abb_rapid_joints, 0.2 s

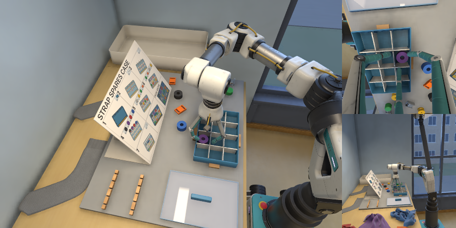R joints 102 48 -79 120 -84 100 -72, 435 -127 71, 0 0 -100, 82 -57 0, 56, tips 0 -34 200, 30 17 200, -30 17 200. Torso joints 202. Base. Camera 464 353 816, 14 -60 -79, -98 -18 -3
MoveAbsJ [102.3,48.0,-78.7,119.9,-83.5,100.2,-72.5], vmax, fine, tool0;
g_MoveTo 55.6;
Set_thumb [0.0,-33.5,199.7];
Set_index [29.9,17.3,199.5];
Set_middle [-29.8,17.4,199.7];
Set_torso [201.7];
Set_base [0.0,0.0,0.0];

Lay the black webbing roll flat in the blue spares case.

MoveAbsJ [102.6,53.2,-77.4,116.1,-83.2,101.9,-82.2], vmax, fine, tool0;
g_MoveTo 55.2;
Set_thumb [0.0,-33.5,199.9];
Set_index [29.1,17.2,199.7];
Set_middle [-29.5,17.5,199.8];
Set_base [0.0,-0.1,0.0];
